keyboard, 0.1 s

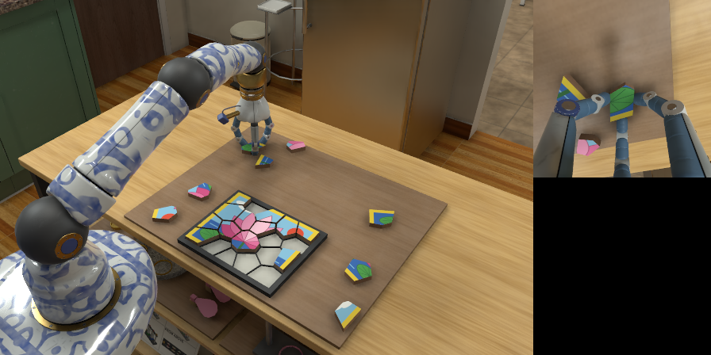R -48 802 1148, -1 100 0, -12 0 99, 37, tips 0 -27 147, 22 13 147, -23 13 147. Base. Camera 828, -1 62 78, 100 2 0

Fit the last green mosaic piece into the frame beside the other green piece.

> r4 x16
